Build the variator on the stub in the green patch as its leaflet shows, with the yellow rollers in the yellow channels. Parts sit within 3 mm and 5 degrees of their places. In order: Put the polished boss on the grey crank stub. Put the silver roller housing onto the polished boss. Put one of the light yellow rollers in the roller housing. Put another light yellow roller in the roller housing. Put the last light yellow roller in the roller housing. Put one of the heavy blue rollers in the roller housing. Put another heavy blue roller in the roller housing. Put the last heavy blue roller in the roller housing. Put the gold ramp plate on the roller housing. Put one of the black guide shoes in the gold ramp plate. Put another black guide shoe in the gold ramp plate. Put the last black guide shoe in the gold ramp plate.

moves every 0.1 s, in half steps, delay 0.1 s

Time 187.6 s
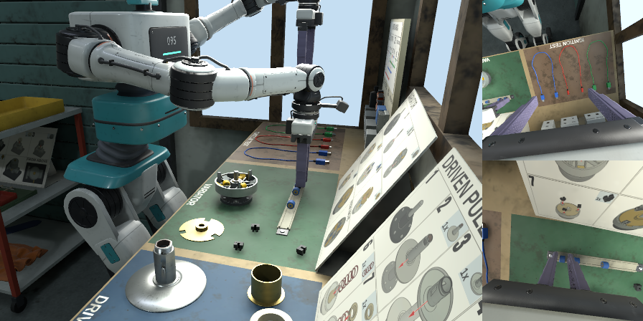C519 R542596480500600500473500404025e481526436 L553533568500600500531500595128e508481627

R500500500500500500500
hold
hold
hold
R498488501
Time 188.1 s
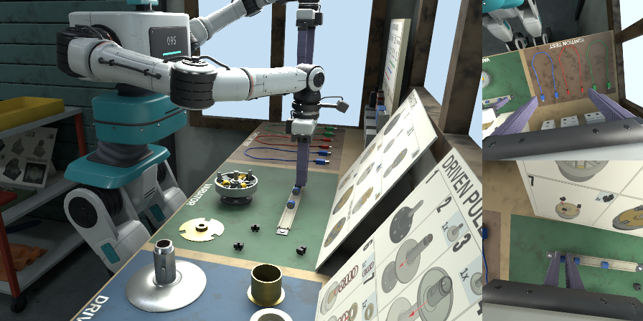C519 R542596480500600500473500404013e481525437 L553533568500600500531500595128e508481627

R498470501500502500500
R483452496498508499500
R456444491495516497500
R432444486494522493500
R417452484492528494500
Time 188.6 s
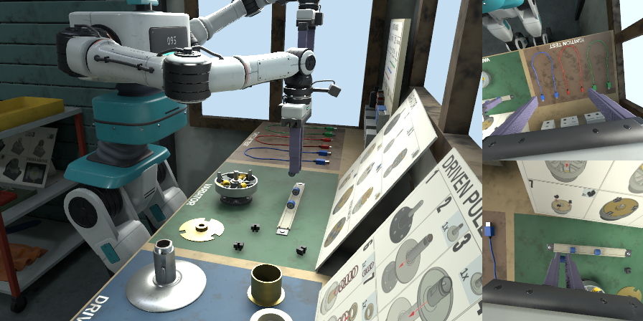C519 R536585479502600498465499406013e479521432 L553533568500600500531500595128e508481627

R411462484489532497500
R407470483487534499500
R402476482489536499500e474482470
R400484482489536499500e473464468
R409502482489532499500e478470479
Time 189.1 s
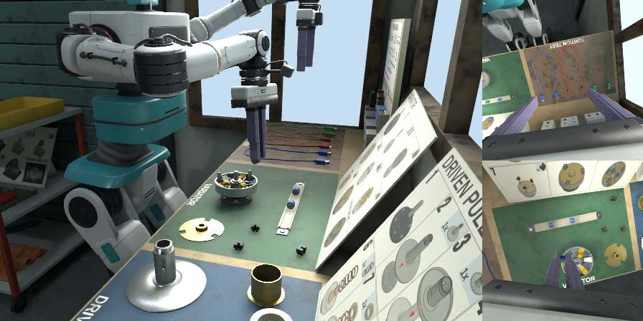C519 R511576474506599487438493422013e470516419 L553533568500600500531500595128e508481627

R422528487490528501500
R446544491494520502500
R476546494
R496534499
R501516502
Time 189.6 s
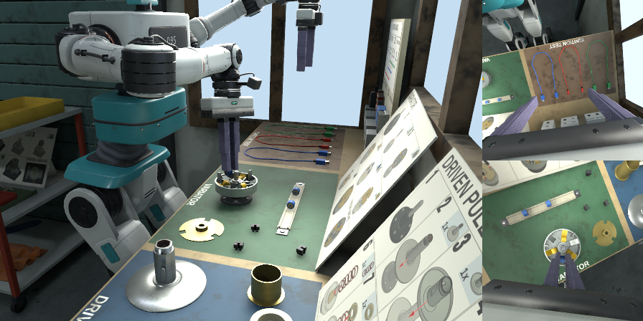C519 R496584471503598480425489434013e466516415 L552533568500600500531500595128e508481627

hold
R500500500
hold
R500502500
R500504500
R501506502
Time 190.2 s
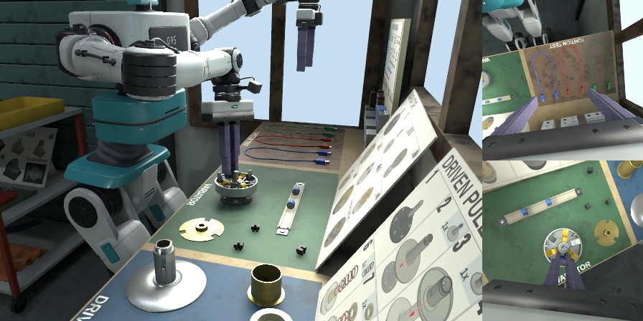C519 R497586472503598480426489434013e466517415 L553533568500600500531500595128e508481627

R501506502
hold
R502502499
R502504499
R501504502
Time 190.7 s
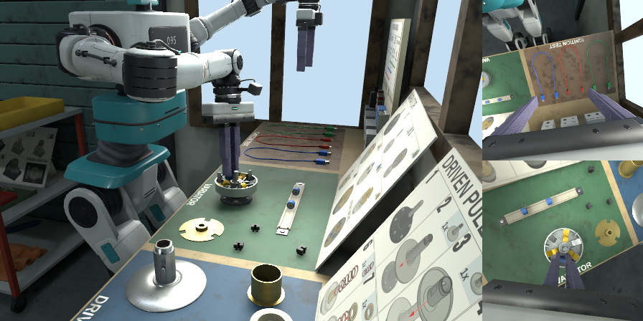C519 R497587472504598480426489434013e466518416 L553533568500600500531500595128e508481627

R501504502
R500502500
hold
hold
hold
R500500500500500500510
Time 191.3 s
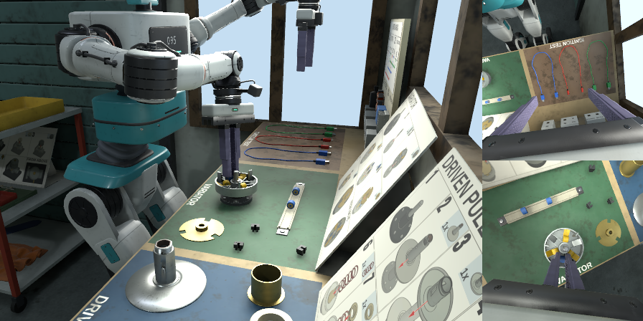C519 R497587472504598480426489434013e466518416 L553533568500600500531500595128e508481627

R500500500500500500504
R500492500
R500476500
R506458500500496500500
R521448501502488501500
R541456500507478502500
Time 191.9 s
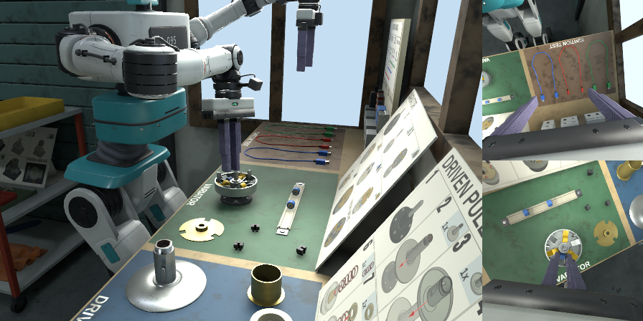C519 R497583472504598480426489433017e466516416 L552533568500600500531500595128e508481627

R560478499510466506500
R570500500512460507500
R577516503512460507500
R579526500512464505500
R579532500511466503500
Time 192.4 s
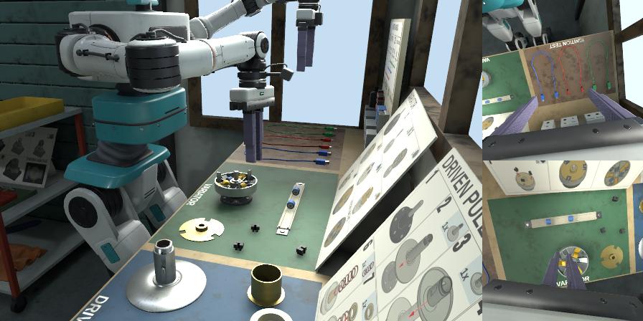C519 R513578472502600491450493414017e468514417 L553533568500600500531500595128e508481627

R574536499511472501500
R570536498509478502500
R557532498504486501500
R543526499502492499500
R527516499
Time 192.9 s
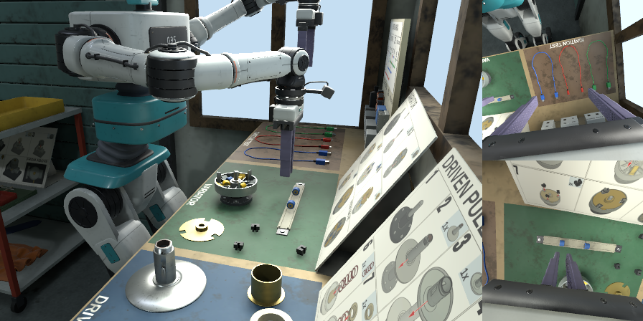C519 R532587472499600500472499404017e474519425 L553533568500600500531500595128e508481627

hold
R502502499
hold
hold
R500514500500500500508
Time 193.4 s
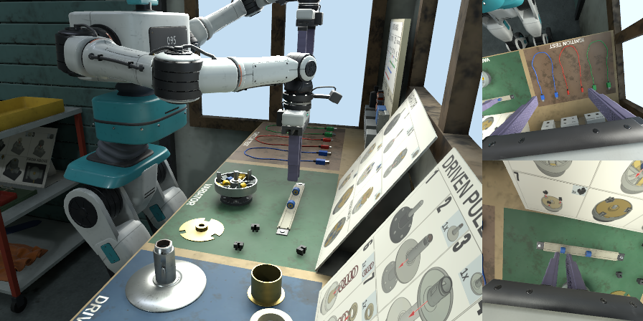C519 R536589472500600500473500404017e476520427 L552533568500600500531500595128e508481627

R499528502
R499534502
R500528500
R499518498
hold
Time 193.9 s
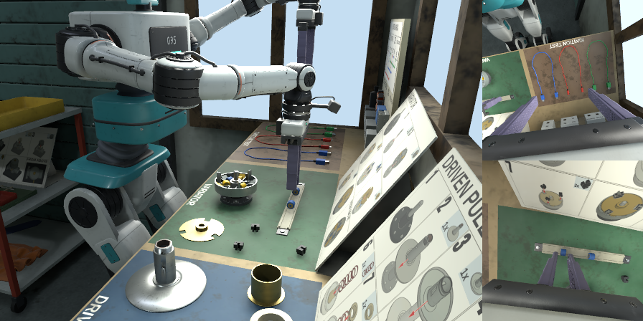C519 R535595472500600500473500404025e476523427 L553533568500600500531500595128e508481627

R500500500
hold
hold
hold
R500500500500500500475
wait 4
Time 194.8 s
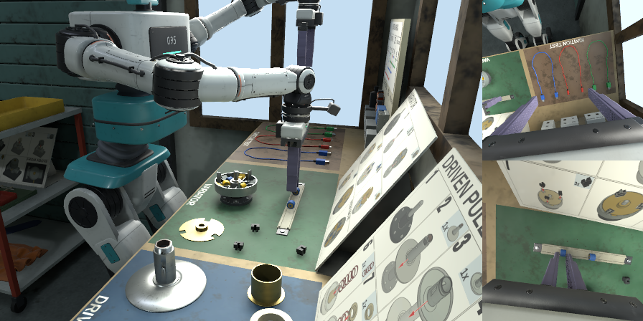C519 R535596472500600500473500404013e476524427 L553533568500600500531500595128e508481627

hold
R500490500
R498474501
R485458498502494501500
R464452495505482505500
R445452494508472508500
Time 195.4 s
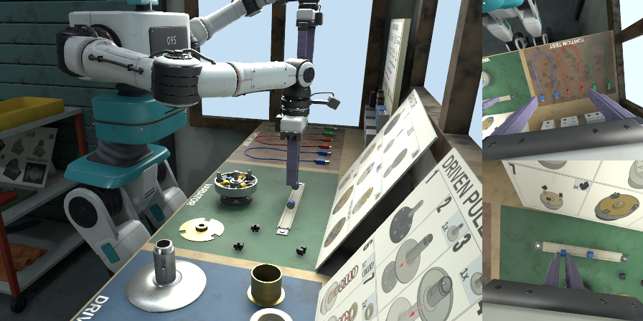C519 R534591472500600500475500403013e475521426 L553533568500600500531500595128e508481627

R430454493509468512500
R421462491508464516500
R417470490508462516500
R423486491508464514500
R436508492505470513500
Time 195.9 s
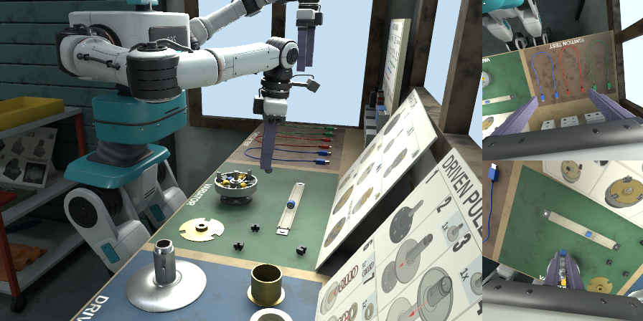C519 R515580470489599506505507400013e467518416 L553533568500600500531500595128e508481627

R455526495503480510500
R481534497502490506500e498508499
R496528499
R500514500
hold
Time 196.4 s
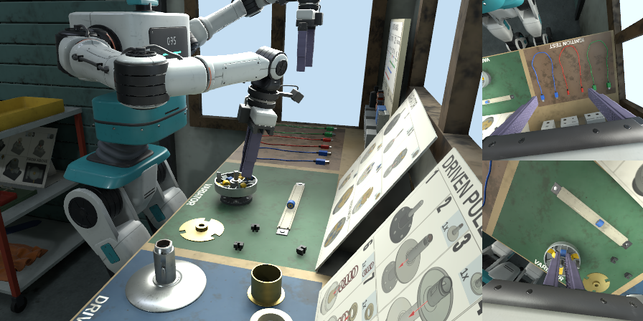C519 R506585468481598507520511403013e463520413 L553533568500600500531500595128e508482627

hold
hold
hold
R500504500
R500506500
R500506500
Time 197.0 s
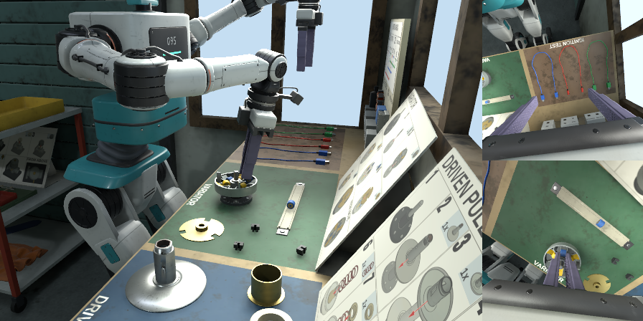C519 R506586468481598507520510403013e463520413 L553533568500600500531500595128e508481627

R500504500
R501504498
hold
R499506498
hold
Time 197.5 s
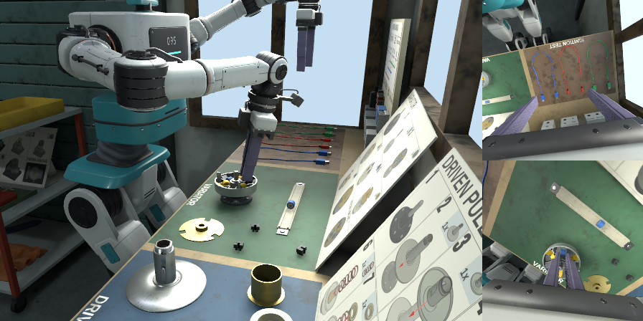C519 R506587468481598507520511403013e463521413 L553533568500600500531500595128e508481627

R500502500
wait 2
R500500500500500500510
R500500500500500500504
R500492500
R500476500
R509462496499506498500
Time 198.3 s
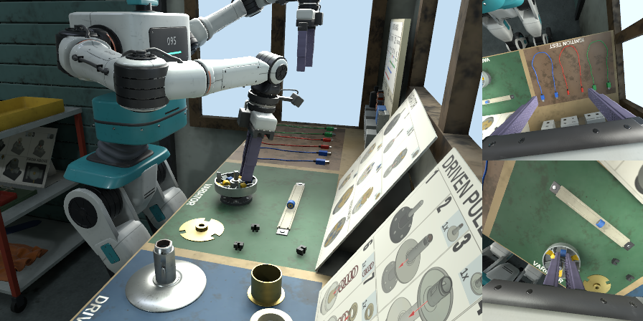C519 R506586468481598507520511403022e463521413 L553533568500600500531500595128e508482627

R526458489498516494500
R542472479497528490500
R556496469495536487500
R567516462492540486500
R571526461490538486500
